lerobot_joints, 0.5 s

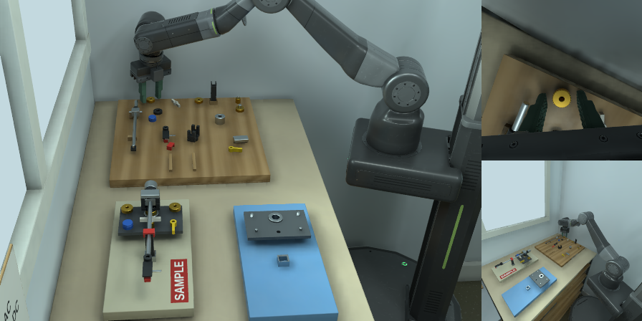R joints -8 64 44 -6 67 49, 778 10 46, 8 -8 -99, -64 -77 1, 40. Torso joints 462. Base. Camera 162 1512 888, 18 -81 -55, -97 -24 4
{"j1.pos": -7.6, "j2.pos": 64.4, "j3.pos": 43.9, "j4.pos": -5.6, "j5.pos": 67.4, "j6.pos": 49.0, "grip.pos": 37, "t1.pos": 462.1, "forward.pos": 0.0, "left.pos": 0.0, "turn_left.pos": 0.0}

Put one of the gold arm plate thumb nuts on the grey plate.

{"j1.pos": -7.5, "j2.pos": 64.6, "j3.pos": 44.3, "j4.pos": -5.6, "j5.pos": 66.5, "j6.pos": 49.0, "grip.pos": 37, "t1.pos": 462.2, "forward.pos": -0.1, "left.pos": 0.0, "turn_left.pos": 0.0}
